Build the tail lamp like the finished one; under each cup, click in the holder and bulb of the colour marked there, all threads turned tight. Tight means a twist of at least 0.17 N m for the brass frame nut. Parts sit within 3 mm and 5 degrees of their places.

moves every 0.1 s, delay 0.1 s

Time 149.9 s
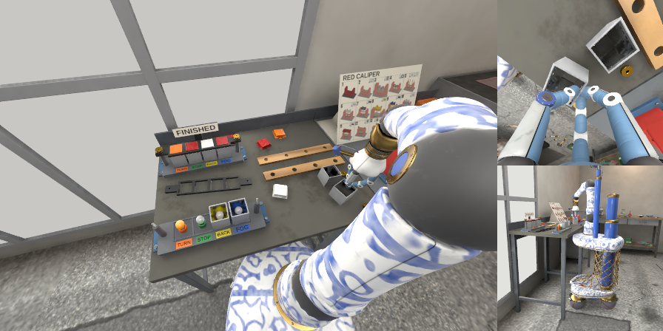C550 R582621335500600501583500555000t500491647i505505646m494505646e541531268 E500550

R451478502499486501500
R448480502499486501500e480500484
R447482501499485501500
R448483500499485501500
R447484498499485501500
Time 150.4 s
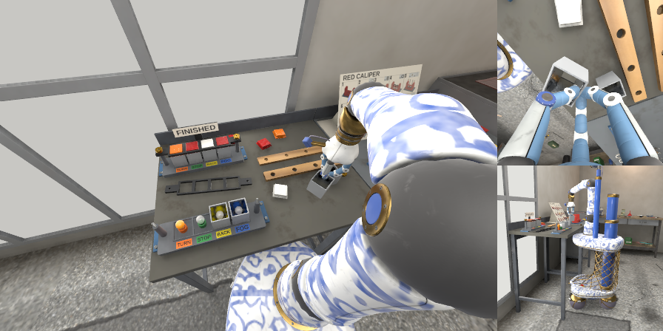C550 R559612336500600499569501573000t500492647i505505646m494505646e533531261 E500550

R447485497499485502500
R446486496499484502500
R446487494499484501500
R446488492499485501500
R447489492499485502500
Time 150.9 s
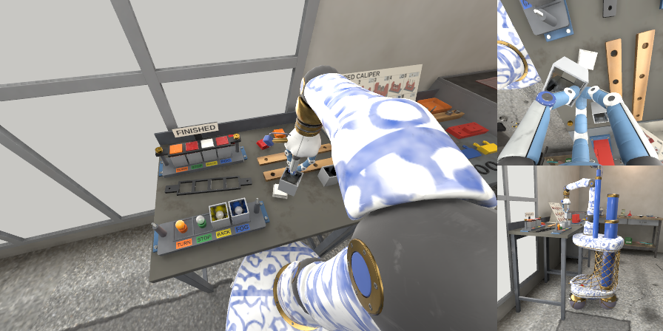C550 R531604333500600498546502589000t500492647i505505646m494505646e528532254 E500550

R447490490499484502500
R446491489499484501500
R447492487499485501500
R447493487499485501500
R447495485499484501500
